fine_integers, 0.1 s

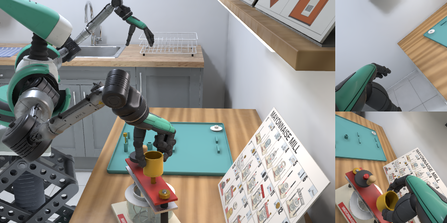R 314 -663 217, -1 -1 -100, 91 42 -1, 41, tips 15 18 124, 25 74 125, 6 75 125, -10 43 56, -22 42 51. L 529 395 293, 0 1 -100, -94 34 1, 96, tips 15 12 123, 21 -106 124, 4 -106 125, -13 -107 122, -28 -104 102. Base. Camera 107 -1458 640, 28 90 -35, 96 -29 0
31407,-66253,21748,16950,26416,-240,4102,1527,1838,12408,2462,7393,12537,586,7486,12513,-986,4255,5573,-2173,4177,5061,52899,39489,29339,-18027,25715,119,9600,1508,1203,12308,2107,-10567,12423,401,-10620,12530,-1251,-10690,12154,-2811,-10438,10221,0,0,0

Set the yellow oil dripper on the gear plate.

31409,-66251,21770,16948,26414,-242,2626,1628,3236,12140,2262,6593,12437,602,6866,12401,-999,4281,5567,-2115,4136,5077,52899,39498,29335,-18027,25716,119,9600,1508,1203,12308,2107,-10567,12423,401,-10620,12530,-1251,-10691,12154,-2811,-10438,10221,1,3,1
